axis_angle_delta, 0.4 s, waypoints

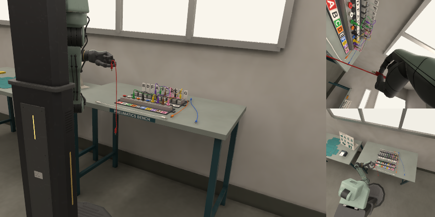R 408 -28 1145, -35 -92 -17, 93 -37 8, 0, tips 23 43 129, 26 66 131, 8 54 76, -13 52 67. Base. Camera -963 -837 1400, 90 31 -31, 34 -94 7

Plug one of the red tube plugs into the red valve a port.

position: 13.3 1.3 -7.2; rotation: 0.09 0.07 0.99 20.6; thumb: 0.2 1.8 -1.0; index: 0.2 -1.8 -1.2; middle: 0.0 0.0 0.0; ring: 0.0 0.0 0.0
base: 0.0 0.0 0.0
